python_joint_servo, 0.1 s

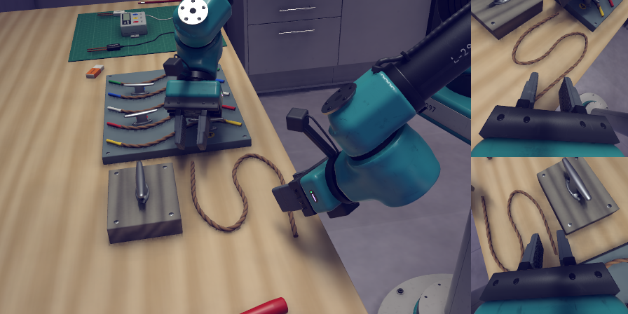R joints -5 52 75 38 32 94, 784 -95 913, 40 63 -67, 84 -54 0, 27. L joints 0 46 86 50 41 71, 703 117 913, 27 -75 -60, -94 -34 1, 39. Camera 1045 661 1383, -35 -77 -54, -90 43 -3
right.servo_j([-0.091, 0.907, 1.314, 0.661, 0.552, 1.644])
right.gripper.move(0.027)
left.servo_j([-0.009, 0.810, 1.502, 0.869, 0.710, 1.235])
left.gripper.move(0.039)

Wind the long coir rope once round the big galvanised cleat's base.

right.servo_j([-0.078, 0.947, 1.296, 0.690, 0.541, 1.601])
left.servo_j([0.001, 0.851, 1.487, 0.893, 0.697, 1.195])
